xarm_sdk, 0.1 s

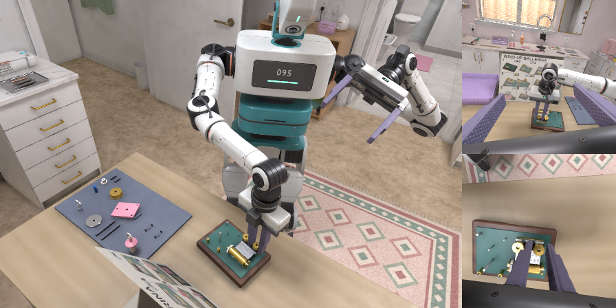R 601 -56 867, 0 0 -100, 67 74 0, 26. L 450 132 1192, 72 -63 -30, -56 -77 29, 128. Base. Camera 1086 -131 1562, -78 -2 -62, -7 100 6
right.set_servo_cartesian([601.4, -55.6, 867.3, 179.8, 0.1, 138.1])
right.set_gripper_position(170)
left.set_servo_cartesian([450.2, 132.3, 1191.8, 135.6, -65.3, 5.8])
left.set_gripper_position(850)
base.move(0.0, 0.0, 0.0)

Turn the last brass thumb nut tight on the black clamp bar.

right.set_servo_cartesian([601.7, -55.8, 867.2, 179.8, 0.2, 138.5])
right.set_gripper_position(0)
base.move(-0.2, 0.0, 0.0)
